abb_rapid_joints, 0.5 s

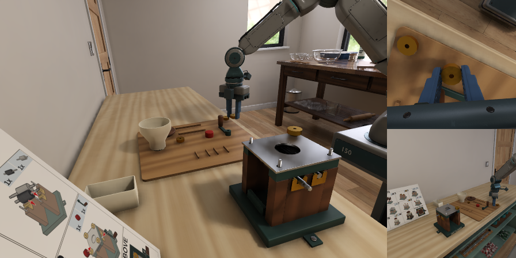R joints 63 35 28 99 -20 51 -56, 444 -354 55, 0 0 -100, -50 87 0, 27. Torso joints 491. Base. Camera 824 374 342, -25 -89 -39, -95 30 -6
MoveAbsJ [63.5,35.1,28.3,99.4,-20.5,50.6,-56.3], vmax, fine, tool0;
g_MoveTo 27.1;
Set_torso [490.5];
Set_base [0.0,0.0,0.0];

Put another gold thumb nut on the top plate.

MoveAbsJ [66.4,25.7,42.8,111.1,-21.3,51.5,-85.4], vmax, fine, tool0;
g_MoveTo 18.0;
